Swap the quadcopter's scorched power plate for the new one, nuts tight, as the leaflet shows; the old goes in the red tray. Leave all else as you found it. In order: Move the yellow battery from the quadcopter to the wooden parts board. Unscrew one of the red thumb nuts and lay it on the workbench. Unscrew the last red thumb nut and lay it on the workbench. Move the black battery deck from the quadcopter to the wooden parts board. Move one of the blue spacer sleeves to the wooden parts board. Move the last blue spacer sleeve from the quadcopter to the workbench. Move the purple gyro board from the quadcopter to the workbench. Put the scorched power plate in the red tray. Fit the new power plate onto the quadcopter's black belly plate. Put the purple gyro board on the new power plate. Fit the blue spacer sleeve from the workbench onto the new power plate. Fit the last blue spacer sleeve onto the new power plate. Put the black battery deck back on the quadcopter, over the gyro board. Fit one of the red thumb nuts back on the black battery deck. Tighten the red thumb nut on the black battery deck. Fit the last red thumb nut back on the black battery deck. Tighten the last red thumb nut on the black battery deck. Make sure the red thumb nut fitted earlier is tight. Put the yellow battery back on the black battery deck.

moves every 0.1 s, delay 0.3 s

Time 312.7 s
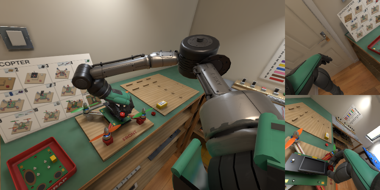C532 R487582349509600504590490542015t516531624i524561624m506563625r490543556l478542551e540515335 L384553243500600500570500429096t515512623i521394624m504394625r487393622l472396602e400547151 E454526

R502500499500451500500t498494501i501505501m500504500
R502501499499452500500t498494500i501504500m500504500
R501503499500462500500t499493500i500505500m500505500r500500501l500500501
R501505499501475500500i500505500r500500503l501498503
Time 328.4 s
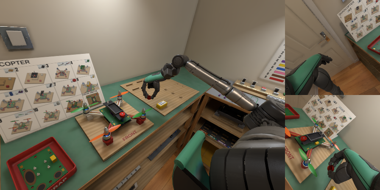C532 R515576377500600500408500540014t514532624i524560625m505563625r490542556l478542551e596547313 L384553243500600500571500429096t515512623i521394624m504394625r487393622l472396602e400547151 E454526

R468495495499469501500
R467497495500469500500
R467498495500470500500
R467499495500470501500t502508498m501497500r500501500
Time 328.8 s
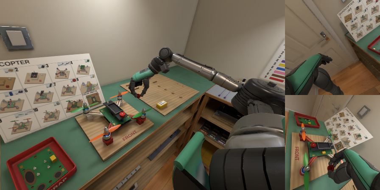C532 R501573376500600500400500496014t514532624i524560625m505563625r490542556l478542551e586535324 L384553243500600500571500429096t515512623i521394624m504394625r487393622l472396602e400547151 E454526

R467499495500469501500t502506498i500496499
R468499496500469501500t500489504i501505502m501506503r500498510l501497509
R468499496500469500500t500488504i501506502m500505503r500498507l501498506
R468500495500470500500
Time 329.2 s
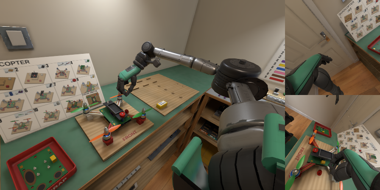C532 R488572374501600500412500452000t515545620i522553623m506555621r490542556l478542551e568526333 L384553243500600500571500429096t515512623i521394624m504394625r487393622l472396602e400547151 E454526

R471501495500473500500r500500502l500500502
R476504496500477500500r500500502
R485506497500485500500r500500502
R493508499500493500500r500500502l500500501
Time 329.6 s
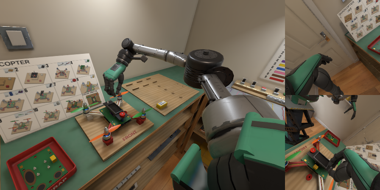C532 R474572372500600500442500419009t515535624i523559625m506560625r490541563l479540557e545524338 L384553243500600500571500429096t515512623i521394624m504394625r487393622l472396602e400547151 E454526

R498506500500497500500
R499504500
R499502500
hold
